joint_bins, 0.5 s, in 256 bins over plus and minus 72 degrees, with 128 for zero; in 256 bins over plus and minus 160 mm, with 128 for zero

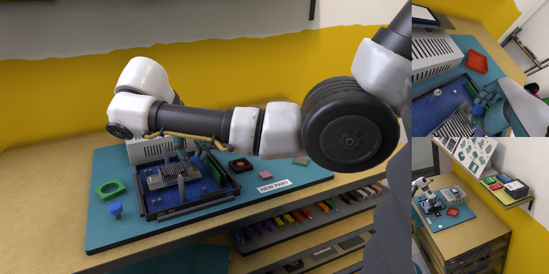R joints 22 4 74 -31 -113 112, 417 -359 68, 0 0 -100, -53 -85 0, 20, tips 15 27 124, 24 62 126, 7 62 126, -10 41 66, -21 39 60. Torso joints 455. Base. Camera 233 118 356, 28 -86 -42, -96 -27 -7

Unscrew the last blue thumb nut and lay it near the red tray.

115 127 145 122 146 93 9 129 137 126 128 126 127 127 124 127 128 128 124 129 128 125 128 128 128 128
